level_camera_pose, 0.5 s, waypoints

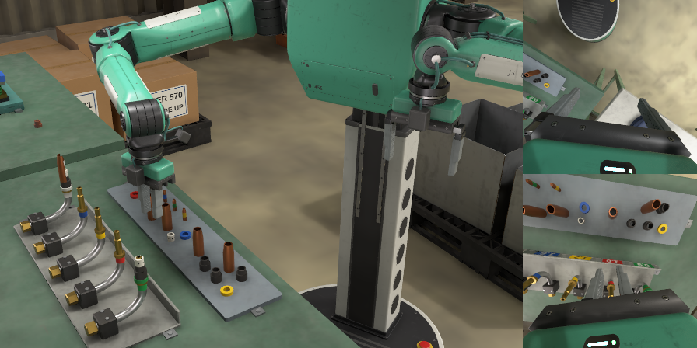R -238 724 1202, 0 100 -1, 78 0 -63, 25. L 287 553 1085, 0 100 0, 85 0 -52, 110. Base. Camera 884, 0 47 88, 100 1 0
R441681551500600499578500437025 L572638521500600500585500448110 B500500500

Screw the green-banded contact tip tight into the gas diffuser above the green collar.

R442695598500600500578500437025
